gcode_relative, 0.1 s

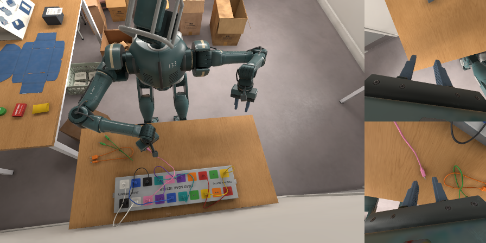R 427 -102 103, -1 -14 -99, 58 -80 10, 32. L 315 397 256, 34 12 -93, -52 -80 -30, 42. Base. Camera 711 19 1045, -40 8 -91, 10 99 4

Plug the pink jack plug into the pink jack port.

T1 G91 G1 X-1.2 Y0.6 Z-9.5 A-0.4 B2.4 C1.5 S31.8
